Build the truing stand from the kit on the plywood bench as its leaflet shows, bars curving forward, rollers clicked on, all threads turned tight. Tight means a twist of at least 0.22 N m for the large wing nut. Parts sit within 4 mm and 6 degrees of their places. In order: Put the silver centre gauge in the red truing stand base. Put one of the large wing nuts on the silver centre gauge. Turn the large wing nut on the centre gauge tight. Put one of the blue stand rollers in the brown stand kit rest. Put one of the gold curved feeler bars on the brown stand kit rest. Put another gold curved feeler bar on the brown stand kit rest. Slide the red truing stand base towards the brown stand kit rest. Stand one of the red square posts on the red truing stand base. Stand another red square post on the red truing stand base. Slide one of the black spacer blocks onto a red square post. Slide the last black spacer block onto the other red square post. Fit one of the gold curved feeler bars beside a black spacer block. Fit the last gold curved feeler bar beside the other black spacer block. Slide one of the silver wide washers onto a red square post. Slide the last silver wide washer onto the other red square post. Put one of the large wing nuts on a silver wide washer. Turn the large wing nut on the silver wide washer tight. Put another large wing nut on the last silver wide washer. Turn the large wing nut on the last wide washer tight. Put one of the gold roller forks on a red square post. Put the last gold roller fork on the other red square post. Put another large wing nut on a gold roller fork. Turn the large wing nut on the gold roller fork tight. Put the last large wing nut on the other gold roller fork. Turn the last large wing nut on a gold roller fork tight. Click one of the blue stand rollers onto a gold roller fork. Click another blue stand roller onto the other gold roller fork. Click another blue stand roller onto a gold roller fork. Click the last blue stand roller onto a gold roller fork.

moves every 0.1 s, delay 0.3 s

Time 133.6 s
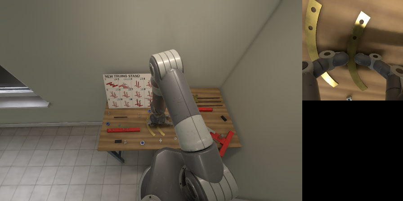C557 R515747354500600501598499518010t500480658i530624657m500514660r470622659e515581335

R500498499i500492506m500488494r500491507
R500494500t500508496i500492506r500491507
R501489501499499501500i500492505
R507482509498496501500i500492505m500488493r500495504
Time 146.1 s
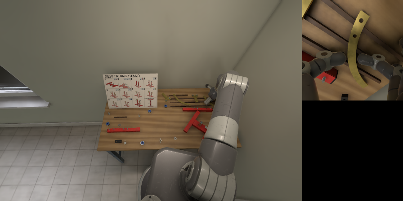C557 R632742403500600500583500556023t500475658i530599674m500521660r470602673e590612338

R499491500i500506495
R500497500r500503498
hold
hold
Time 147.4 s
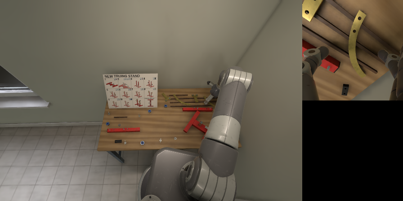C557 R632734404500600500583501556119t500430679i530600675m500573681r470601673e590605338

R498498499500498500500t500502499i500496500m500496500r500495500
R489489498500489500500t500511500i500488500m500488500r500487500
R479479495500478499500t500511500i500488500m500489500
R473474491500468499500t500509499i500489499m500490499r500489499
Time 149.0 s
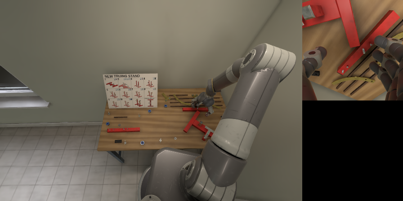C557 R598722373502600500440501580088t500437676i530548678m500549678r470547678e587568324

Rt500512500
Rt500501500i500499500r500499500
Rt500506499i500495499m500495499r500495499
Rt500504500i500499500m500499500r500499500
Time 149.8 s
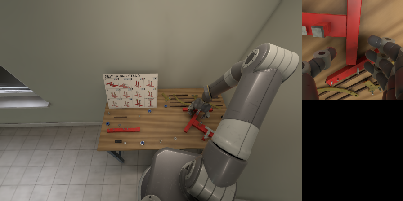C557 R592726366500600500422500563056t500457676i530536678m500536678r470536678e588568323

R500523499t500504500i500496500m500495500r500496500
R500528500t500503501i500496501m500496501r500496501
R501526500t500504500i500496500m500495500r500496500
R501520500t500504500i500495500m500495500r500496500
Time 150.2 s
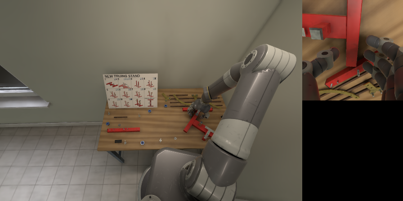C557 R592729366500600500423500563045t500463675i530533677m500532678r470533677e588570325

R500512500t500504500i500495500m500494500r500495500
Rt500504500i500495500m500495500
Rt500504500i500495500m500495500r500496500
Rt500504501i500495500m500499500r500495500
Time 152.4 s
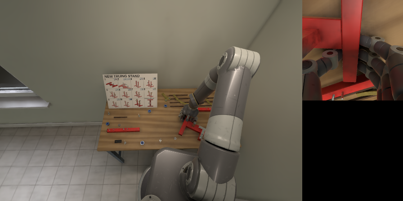C557 R574742364501600500413501549024t500471676i530518677m500519677r470519677e574578335

hold
R487500504500498501500
R481500506500497501500
R475499507501496501500
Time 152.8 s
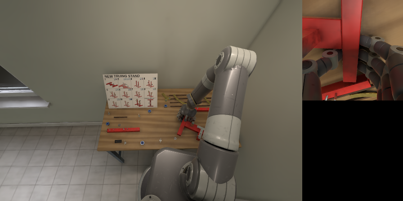C557 R571742364501600500412501547024t500471676i530518677m500519677r470519677e572578335

R471500508501495501500
R472500508500495500500
R470500509501494501500
R464500509501493502500t500530489i500492497
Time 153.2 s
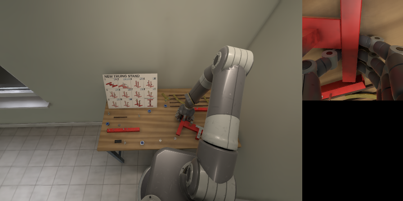C557 R567742365501600499410501544024t500470676i530517677m500518677r470518677e569578337

R460500509501492502500
R456501509501492502500
R455501507501492502500
R454500505501491502500
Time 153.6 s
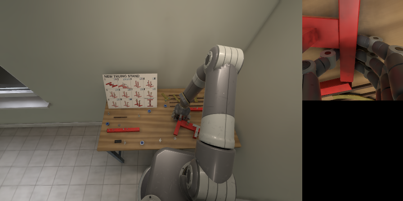C557 R559741366502600499407502537024t500466676i530514676m500514676r470514675e562578338

R453500503501491502500
R454501502501492501500
R455501500501493501500
R456500500501493502500
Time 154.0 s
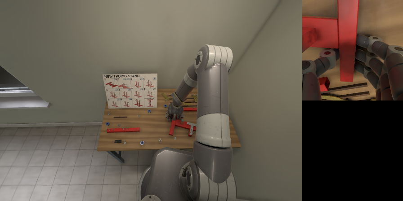C557 R546741367501600499404502527024t500466677i530514676m500514675r470514675e554578339

R454500500501492502500
R453500500501492502500
R455500500500493502500
R458500500500494502500
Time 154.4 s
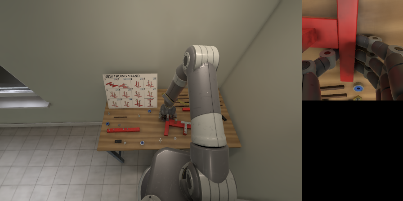C557 R533741366502600499402502517024t500466677i530513676m500513675r470514675e543578340

R462500501501494502500
R468500502
R474500502501497502500
R485500502
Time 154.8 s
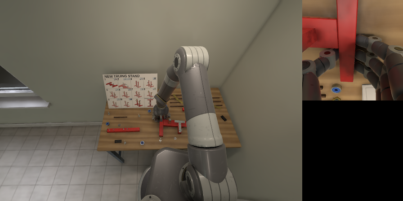C557 R520741365502600499400502508024t500465677i530513676m500513675r470513675e535579339

R491500502
R493500502
hold
Ri500494497r500494498
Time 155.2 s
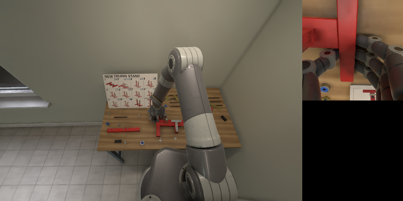C557 R514741365502600499400502505024t500466677i530513676m500513675r470514675e531579339

R493500502
R492500502
R488500502
R484500502
R479500502
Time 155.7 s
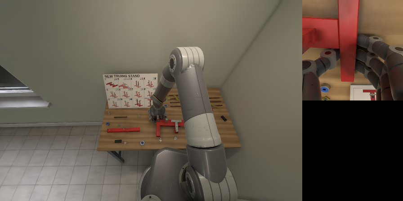C557 R515741365501600499400501505024t500467677i530514676m500514675r470515675e532579339

R477500503
R477500503i500494498
R479500503
hold
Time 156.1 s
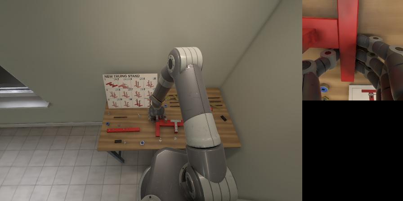C557 R513741365502600499400502505024t500467677i530514675m500514675r470515675e530579339

Rr500494498
hold
hold
hold
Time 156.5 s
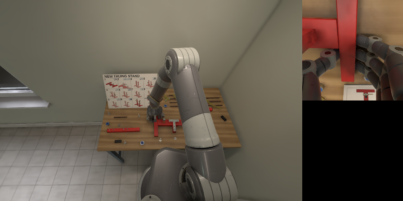C557 R510741365502600499400502504024t500466677i530513675m500514675r470515675e528580339

hold
R497500502t500525492i500496499m500496499r500495499
R502500501t500509498i500499500m500498500r500498500
R505499501t500499500i500500499m500500499r500500499
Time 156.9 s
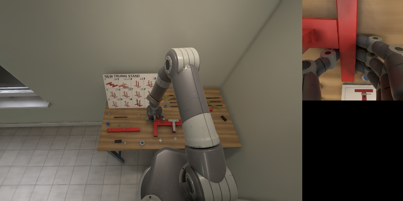C557 R509741365501600499400501504024t500467677i530513675m500514675r470515676e529580339

R507499501t500497500i500501499m500501499r500501499
R507499501t500495500i500501499m500502499r500502499
R505497501t500494500i500502500m500502500r500502500
R504492501t500489500i500515501m500516501r500515501
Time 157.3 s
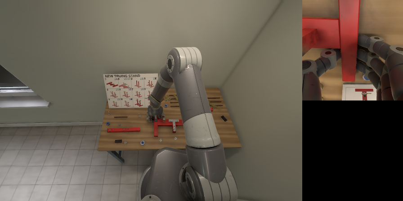C557 R511741365500600500400500504027t500467677i530517676m500517676r470518676e531579339

R503485501t500492499i500519501m500519501r500519501
R501475500t500496499i500521500m500521500r500520500
R499467500t500501499i500510500m500509500r500508500
R499466500i500502500m500501500r500501500
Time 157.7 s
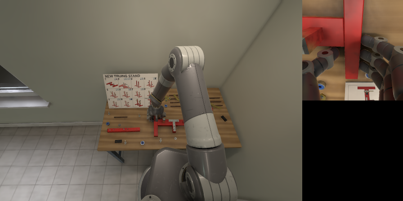C557 R513739365500600500400500504046t500459677i530527677m500528677r470529677e532578338

R499472500i500498501
R500484500m500498501
hold
hold
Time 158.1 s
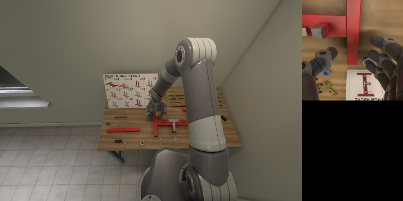C557 R512725366500600500400500504060t500458676i530540677m500541677r470541678e536567333

hold
R486501494500509500500t500503500i500497500m500497500r500497500
R470502488500519500500t500504499r500498500
R456504482499528500500t500503500r500498501
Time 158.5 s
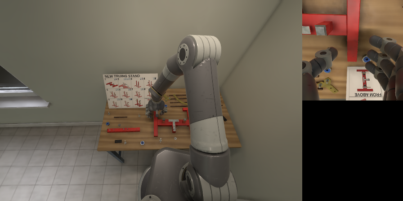C557 R512723365500600500400500504058t500458676i530539678m500540678r470540678e538564331

R449505479499535499500t500505499i500497499m500497499r500498500
R446504477500537499500t500510498i500494499m500494499r500495499
R445503477500535500500t500500501i500501500m500499500r500499500
R445503477500533500500t500497501i500502500m500502500
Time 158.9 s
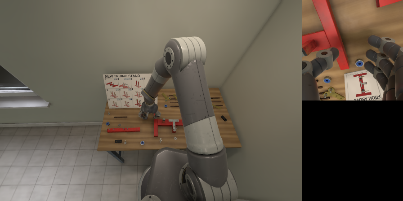C557 R498724360500600499407500537053t500461675i530537678m500537678r470538678e527565329

R446502478500532500500
R445502479501532500500i500501500m500502500
R446503479501531500500
R452505482501528500500
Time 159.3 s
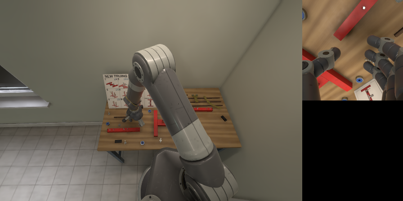C557 R473726350500600498439501579049t500463676i530536678m500536678r470536678e504567321

R462507487501525500500
R477509492501519500500
R489509496501513501500
R497505499500507501500
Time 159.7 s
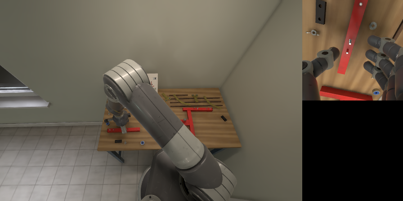C557 R451728342501600499480501598051t500462676i530536678m500537678r470536678e486571309

R500501500
hold
R500500500
R500502500t500504500i500497500m500496500r500496500
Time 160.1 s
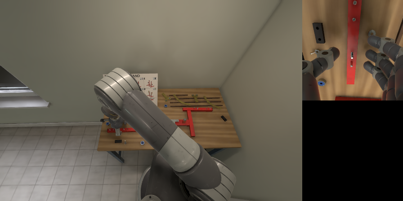C557 R446730340500600500497500600051t500462676i530536678m500537678r470536678e479575305

R500512500t500505500i500496500r500495500
R499521500i500496500m500496500r500495500
R498522500t500505500i500496500m500496500r500495500
R499518500t500505500i500496500m500496500r500495500
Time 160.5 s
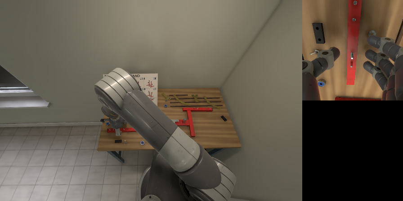C557 R446731340500600500497500600048t500463676i530535678m500535678r470534678e479575306

R500512500t500505500i500496500m500496500r500495500
R501507500t500505500i500496500m500496500r500495500
Rt500505500i500496500m500496500r500495500
Rt500505500i500496500m500496500r500495500
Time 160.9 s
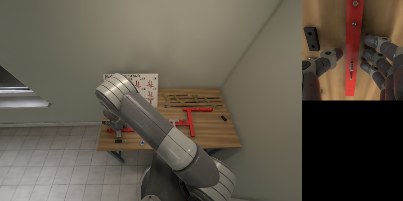C557 R446740340500600500497500600038t500469676i530530678m500530678r470528678e477583308

Rt500505500i500496500m500496500r500495500
Rt500505500i500496500m500496500r500495500
Rt500499500i500496500m500496500r500495500
R500500500t500499500i500496501m500496501r500500499
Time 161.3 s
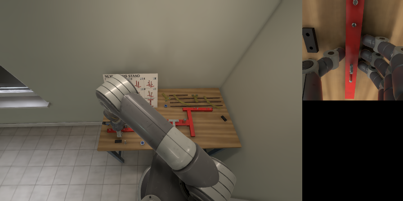C557 R446742340500600500497500600028t500474676i530525678m500525678r470522678e477584308

Ri500496501m500496501r500501500
Ri500496500m500495500
Rt500505499i500498499m500498499r500498500
Rt500514495i500494497m500493497r500492497
Rt500523491i500489496m500489496r500488496
R500498500t500525489i500487495m500487495r500487495
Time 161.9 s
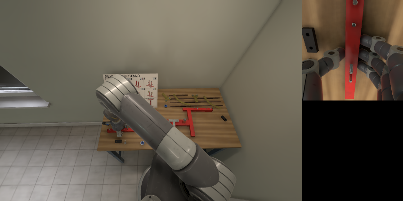C557 R446741340500600500497500600023t500474676i530520679m500520679r470522678e477584308

R500496500i500487495m500486495
R500492500r500487496
R501488500500498499500i500486495
R502486501497490496500
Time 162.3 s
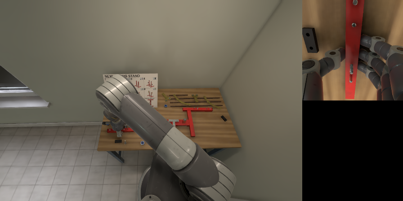C557 R446741340500600500497500600019t500477675i530520678m500520678r470520678e477584308

R504483502493480492500
R511478506488471488500
R519475508484465486500
R527472509481463485500
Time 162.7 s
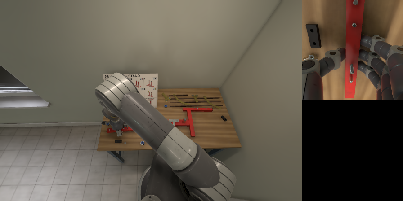C557 R446738340502600498490502600019t500477675i530519678m500519678r470520678e477581308

R532471509479463485500
R534470509477465485500
R537470509476466484500
R538470508475468485500e500517509
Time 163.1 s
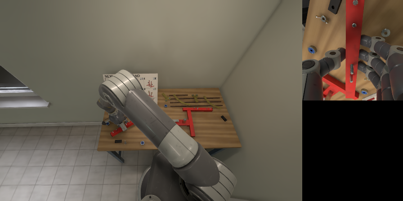C557 R455727343526595483447528580019t500477675i530519678m500519678r470520678e481583312

R539471507474471485500r500486494
R540472508473473485500
R540473507472474485500
R541473506470475486500
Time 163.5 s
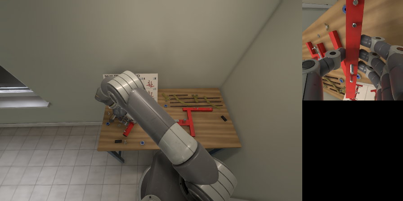C557 R471714346556578474427562529019t500477675i530519678m500520678r470520678e482588317

R543473506469477486500
R545474506468478486500
R546476506465478487500
R546478506462479487500
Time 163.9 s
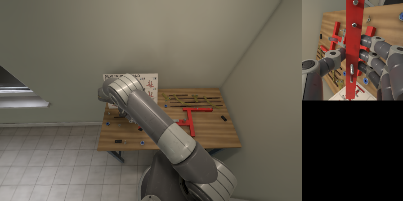C557 R489701349580554474440575472019t500477675i530519678m500520678r470520678e481593318

R545482505462481486500
R540488504463484487500
R530495503467487488500
R521501502473490490500
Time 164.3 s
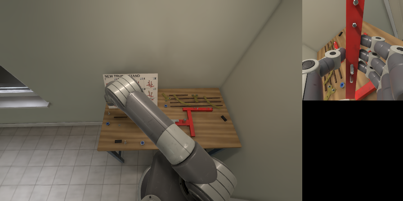C557 R509691352595526482470554421019t500477675i530519678m500520678r470520678e480594317

R511505501480493493500
R505505500487496495500
R502503500494498498500
hold
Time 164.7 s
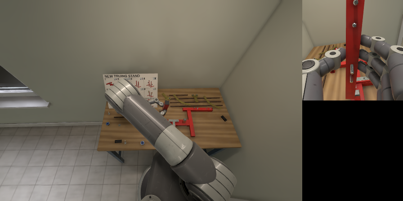C557 R523687354600504495494512401019t500477675i530519678m500520678r470520678e477598316

R501500500500500500500
hold
hold
R500499499
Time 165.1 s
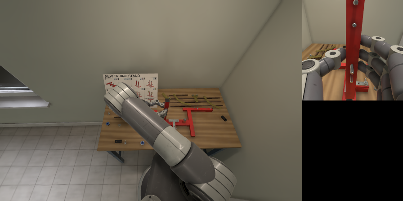C557 R524689354600500498498500400019t500477675i530519678m500520678r470520678e476601315

hold
hold
R501499499
hold
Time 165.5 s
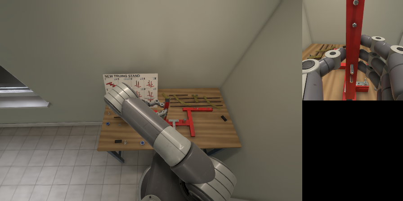C557 R524689354600500498498500400019t500477675i530519678m500520678r470520678e476601315

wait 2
R500501501500501500500
R500503501500502500500t500523491m500485494r500486495
R501504501500502500500
R501503501
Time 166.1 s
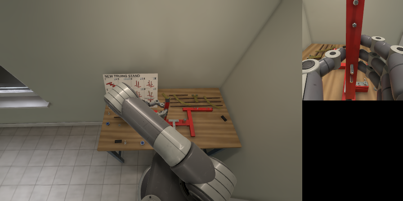C557 R524689354600500498498500400019t500477675i530519678m500520678r470520678e476601315

R500504500
R500508500
R500513500
R501516500
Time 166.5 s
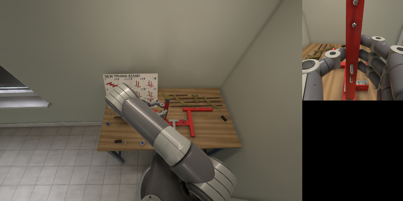C557 R524691354600500496496500400019t500477675i530519678m500519678r470519678e476603316

R501517500
R501517499
R500515499
R500513500
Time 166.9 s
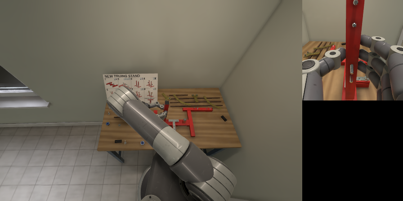C557 R524697354600500496496500400019t500477675i530519678m500519678r470519678e476609317

R501510500
R501508500
hold
hold
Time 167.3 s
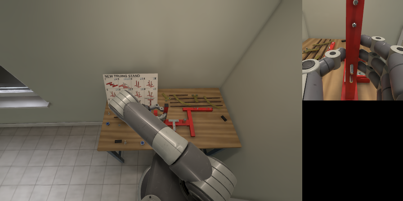C557 R524704354600500496496500400019t500477675i530519678m500519678r470519678e476615318

hold
R500500500t500517494i500490497m500489496r500490497
R499500500t500506498i500496499m500496499r500496499
Rt500499500i500501500m500501500r500501500
R499500500t500498500i500502500m500502500r500502500
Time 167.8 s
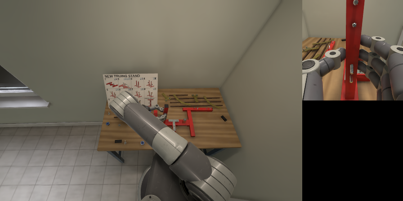C557 R524706354600500496496500400019t500477675i530519678m500519678r470519678e476617318

R497500500t500497500i500503500m500503500r500503500
R494500500t500496500i500504500m500504500r500504500
R486500500t500490500i500510500m500510500r500510500
R478500500t500493500
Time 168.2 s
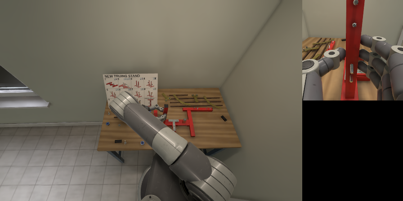C557 R524706354600500496496500400023t500475676i530522678m500522678r470522678e476617318

R475500500t500495500
R478500501
R486500501
R492500500
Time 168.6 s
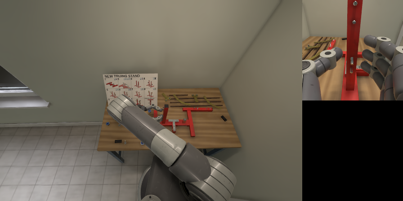C557 R516706355600500496496500400040t500467676i530530678m500530678r470530678e473620315

hold
hold
hold
hold
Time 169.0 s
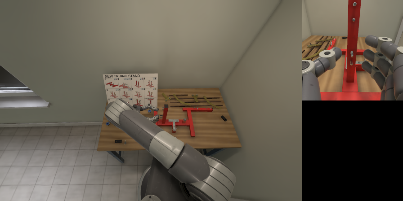C557 R511706355600500496496500400042t500466676i530532678m500532678r470532678e471623312

hold
R500500501
hold
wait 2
R498499501511502501500t500495500i500505500m500505500r500505500
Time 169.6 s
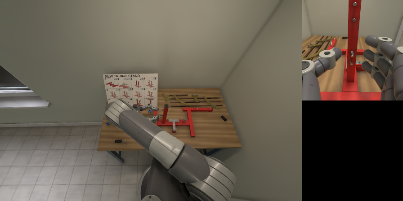C557 R511706355600500496496500400042t500466676i530532678m500532678r470532678e471623312

R495498504524503502500e504496504
R495495509533504503500e506493508
R497493513539505504500
R501492517542507504500
R505490520543509504500
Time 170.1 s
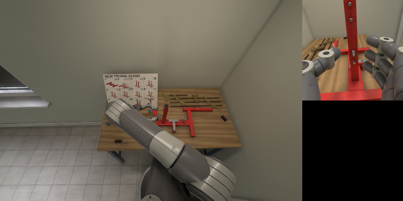C557 R510706356600502494494517402048t500463676i530535678m500535678r470535678e472623313

R509491522543510503500
R512491522542511503500
R515491522542512503500
R518491522542513502500
